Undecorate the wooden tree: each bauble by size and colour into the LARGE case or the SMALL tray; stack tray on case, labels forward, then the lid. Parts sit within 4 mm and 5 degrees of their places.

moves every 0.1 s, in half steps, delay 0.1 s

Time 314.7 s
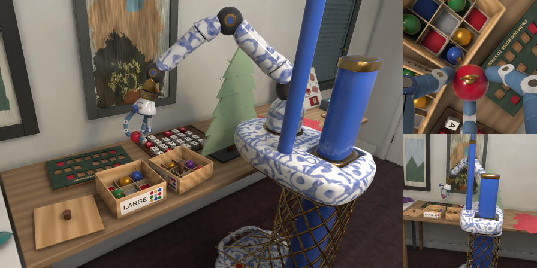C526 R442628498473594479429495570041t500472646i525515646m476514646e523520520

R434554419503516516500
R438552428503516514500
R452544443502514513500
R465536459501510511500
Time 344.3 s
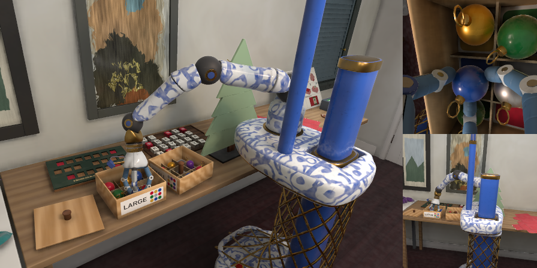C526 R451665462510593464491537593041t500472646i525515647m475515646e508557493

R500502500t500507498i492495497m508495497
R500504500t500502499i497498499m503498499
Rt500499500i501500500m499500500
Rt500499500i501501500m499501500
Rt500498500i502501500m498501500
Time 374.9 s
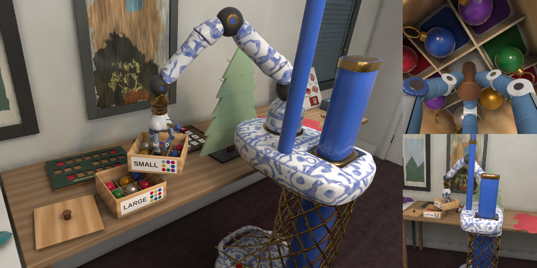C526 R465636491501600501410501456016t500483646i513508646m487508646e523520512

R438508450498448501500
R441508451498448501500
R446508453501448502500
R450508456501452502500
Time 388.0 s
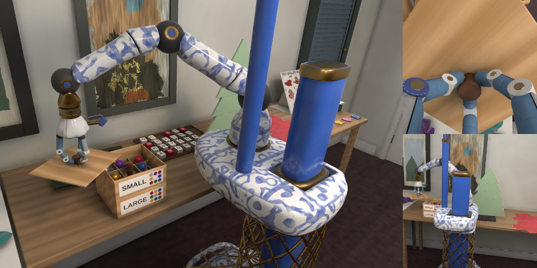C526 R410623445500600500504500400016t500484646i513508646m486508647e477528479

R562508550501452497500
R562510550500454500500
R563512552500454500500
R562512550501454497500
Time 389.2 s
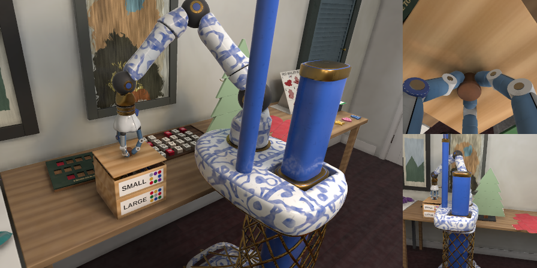C526 R442629472500600500581500442016t500484646i513508646m486508647e495513503

hold
R500500500498502505500
R498502501499502512500
R500504500498502510500
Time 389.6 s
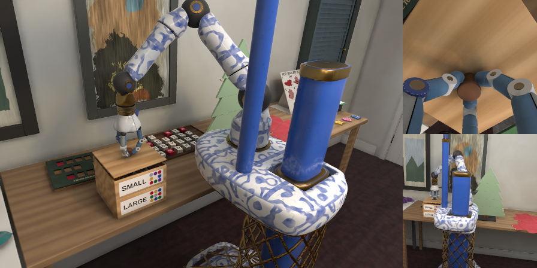C526 R442629472498600499581501441016t500484646i513508646m486508647e495512503

R502506499
R507504501499500503500
R513502498501500502500
R511502499501500497500
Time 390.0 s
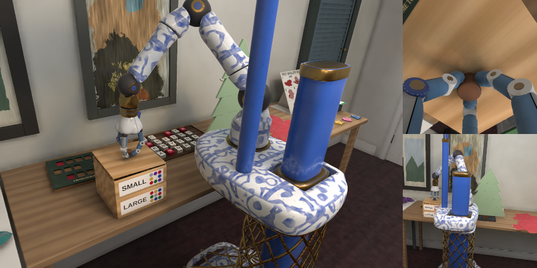C526 R442631472494600498581504441016t500484646i513508646m486508647e496511503

R502506499500500496500
R496508502499500494500
R498506501m527481478
R497504499499500498500
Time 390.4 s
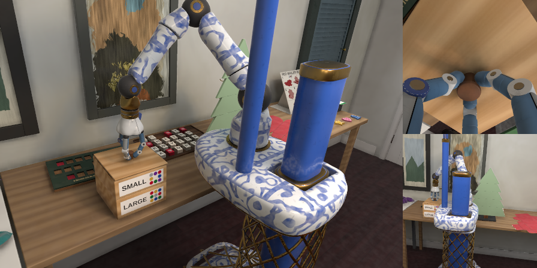C526 R443632472496600499581502441016t500484646i513508646m486508647e495512503

R496506500499500498500
hold
hold
hold
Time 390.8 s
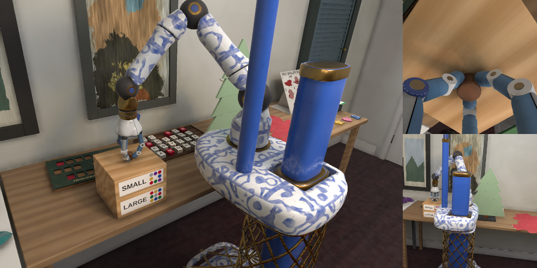C526 R442633472498600498581501441016t500484646i513508646m486508646e494514503

R500504500t500512494i486492492m515490491
Rt500501500i499500500m501500500
Rt500499500i501500500m499500500
Rt500498500i501501500m499501500
Rt500498500i501501500m499500500
Rt500498500i502501500m498501500
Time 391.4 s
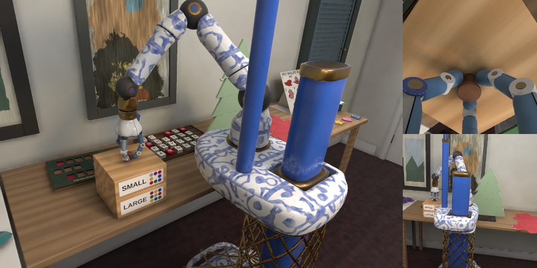C526 R442633472498600498581501441021t500481647i515509646m484509647e493514503

Rt500491500i509505500m492505500
Rt500490500i511507500m489507500
R501492502t500490500i512507501m489507500
R502480499t500493500i510506501m491505500
R502458499t500499500i503501501m498501500
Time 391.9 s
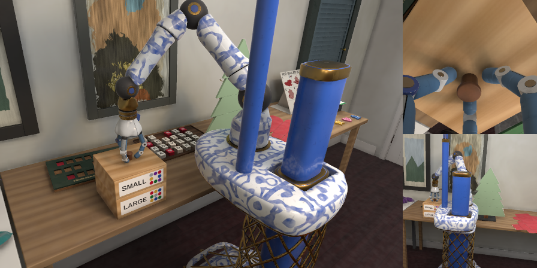C526 R442633472498600498581501441041t500472647i524514646m476514647e494514504

R500438500t500502500i498499500m502499500
R500428500
R500428500t500502500i497498500m503498500
R500442500
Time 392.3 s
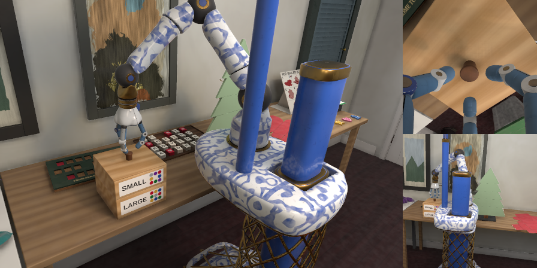C526 R442621472497600498581501441043t500471646i526515647m474515646e500508503

R500458500
R500478500
hold
hold
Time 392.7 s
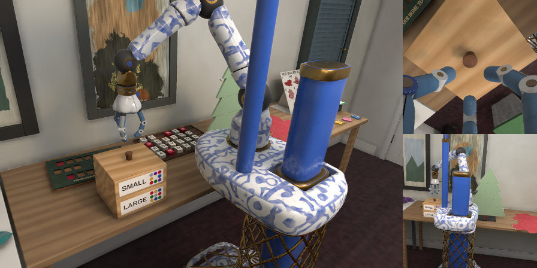C526 R442612472497600498581501441040t500472646i524514647m476514646e505505503

hold
hold
hold
hold
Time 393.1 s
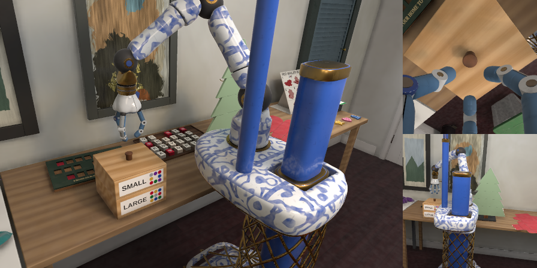C526 R442612472498600498581501441040t500472646i524514647m476514646e505505503

hold
hold
hold
hold
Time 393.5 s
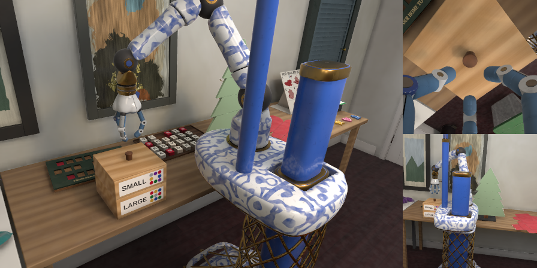C526 R442612472498600498581501441040t500472646i524514647m476514646e505505503

done
